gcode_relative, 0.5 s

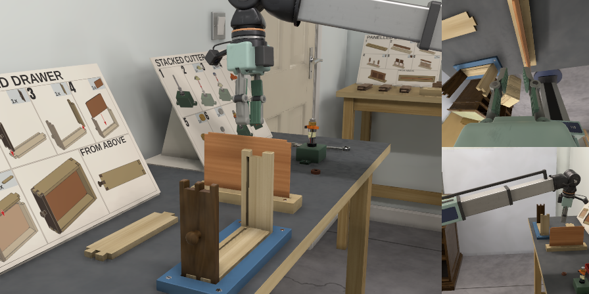R 862 199 176, -11 16 -98, -23 -96 -13, 30. Camera 449 1099 354, 45 -86 -23, -88 -47 0

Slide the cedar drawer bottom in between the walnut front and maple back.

G91 G1 X10.5 Y-15.4 Z-13.6 A-5.0 B-4.6 C9.5 S30.1
